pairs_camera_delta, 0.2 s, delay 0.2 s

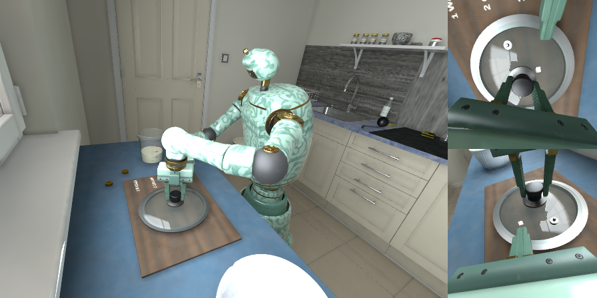R -161 141 817, 21 86 -46, -93 3 -36, 0. L -168 163 714, -12 90 42, 99 7 12, 39. Base. Camera 526, 12 -90 -42

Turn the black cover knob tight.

R: position x=-1 y=+4 z=+2 rotation rx=+0.7 ry=+0.2 rz=-0.1 grip=+1 | L: position x=+0 y=+0 z=+2 grip=+12 | base forward=+0 left=+0 turn_left=+0.0
